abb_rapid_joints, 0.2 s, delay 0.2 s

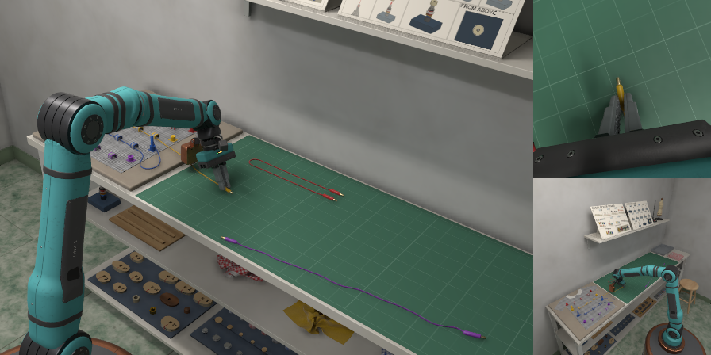R joints -22 11 105 -25 74 -63, 692 161 15, 3 -42 -91, -100 -7 0, 8. Base. Camera -240 -1155 1054, 54 65 -53, 78 -62 4
MoveAbsJ [-22.2,10.9,104.5,-24.8,74.2,-63.0], vmax, fine, tool0;
g_MoveTo 8.1;
Set_base [0.0,0.0,0.0];

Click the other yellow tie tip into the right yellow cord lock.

MoveAbsJ [-21.2,9.6,103.0,-21.0,74.6,-66.0], vmax, fine, tool0;
g_MoveTo 0.0;
Set_base [0.0,-0.2,0.0];
